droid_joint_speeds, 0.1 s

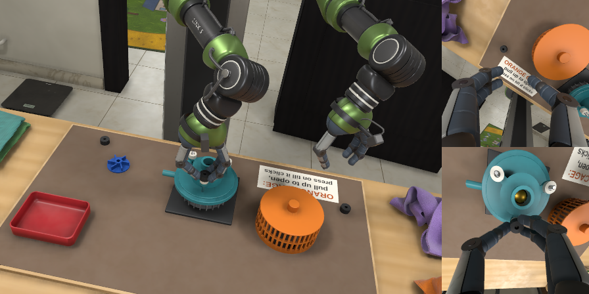R joints -24 25 52 -30 -92 -65, 535 -51 128, -1 11 -99, -4 99 12, 10, tips 0 -15 144, 12 12 145, -12 14 145. L joints 6 13 78 32 -86 98, 533 231 173, -3 12 -99, 26 -96 -12, 41, tips 0 29 146, 12 -28 147, -12 -28 147. Torso joints 823. Base. Camera 1149 -153 740, -74 16 -65, 10 99 12

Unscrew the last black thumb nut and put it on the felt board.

[0.01, -0.32, 0.49, -0.03, 1.04, -1.85, 1.00, 0.000, 0.000, 0.000, 0.000, 0.000, 0.000, 0.000, 0.000, 0.000, 0.00, 0.00, 0.01, 0.00, 0.00, 0.00, 0.68, 0.000, 0.000, 0.000, 0.000, 0.000, 0.000, 0.000, 0.000, 0.000, 0.000, 0.000, 0.000, 0.00]
